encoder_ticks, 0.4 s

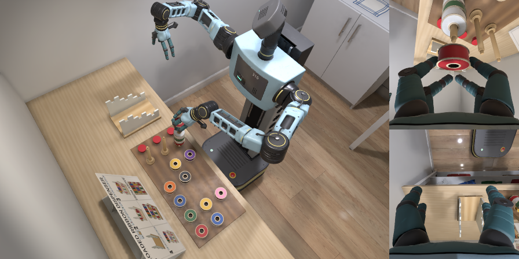R joints -62 73 88 122 97 -116 -73, 296 -453 288, 0 0 -100, 0 100 0, 112, tips 19 -66 131, 19 66 131, -19 66 131, -19 -66 131. L joints 101 28 -102 111 -105 45 124, 470 -75 225, 34 -54 -77, 85 53 0, 50, tips 19 32 131, 19 -34 131, -19 -10 126, -19 10 126. Torso joints 693. Base. Camera 860 524 1333, -33 -40 -86, -81 59 4
1348,2882,3048,3439,3153,734,1221,112,19,-66,131,19,66,131,-19,66,131,-19,-66,131,3197,2366,885,3315,851,2555,3464,50,19,32,131,19,-34,131,-19,-10,126,-19,10,126,693,0,0,2048

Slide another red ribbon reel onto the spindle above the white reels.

1348,2882,3048,3439,3153,734,1222,112,19,-66,131,19,66,131,-19,66,131,-19,-66,131,3187,2364,878,3313,838,2551,3468,36,19,26,130,19,-22,129,-19,-21,130,-19,22,130,693,0,0,2048
